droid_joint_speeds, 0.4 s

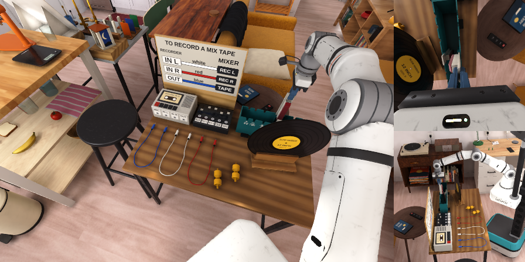R joints -38 52 55 0 73 91, 612 435 247, 0 0 -100, 79 61 0, 4. Torso joints 498. Base. Head 55 55. Camera -34 209 779, 34 47 -82, 81 -58 0

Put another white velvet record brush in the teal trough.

[-0.01, 0.16, 0.13, -0.02, -0.29, 0.02, 1.00, 0.000, 0.000, 0.000, 0.000, 0.00, 0.00]
